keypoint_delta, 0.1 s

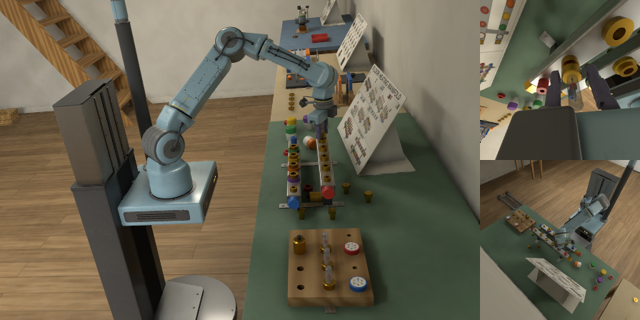R 221 630 1443, 0 100 0, -60 0 -80, 37. Base. Camera 1591, -5 44 90, 99 11 0

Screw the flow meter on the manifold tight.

R494499502475500512522500491
